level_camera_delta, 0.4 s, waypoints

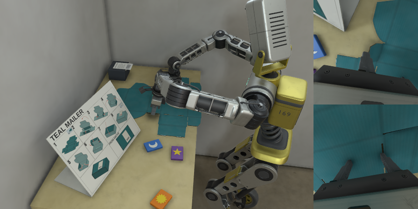R 96 945 1306, -1 100 0, 13 0 99, 84. L -17 899 1085, -21 98 1, 12 2 99, 0. Base. Camera 960, 0 62 79, 100 0 0

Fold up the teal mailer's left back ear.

R500518499500499500501 L510500560513501498500 B500500500
